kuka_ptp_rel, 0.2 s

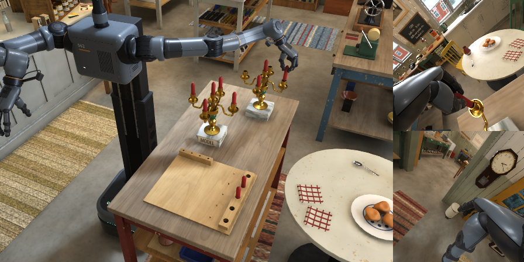R joints 79 45 -47 90 -123 91 -127, 606 -26 424, 0 0 -100, 100 0 0, 96, tips 17 -13 122, 29 106 123, 6 107 125, -18 107 121. L joints -53 81 -122 46 118 72 104, -343 793 317, -3 -2 -100, -4 -100 2, 11, tips 18 -32 124, 25 -58 125, 6 -60 124, -14 -43 57. Torso joints 795. Base. Camera 1306 944 1205, -72 -28 -63, -36 93 0

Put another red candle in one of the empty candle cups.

R: PTP_REL {A1 -0.03, A2 0.09, A3 0.04, A4 0.15, A5 0.03, A6 0.03, A7 0.05}
L: PTP_REL {A1 0.76, A2 0.00, A3 0.27, A4 0.59, A5 -0.17, A6 -0.57, A7 -0.81}
L: GRIP(0.0)
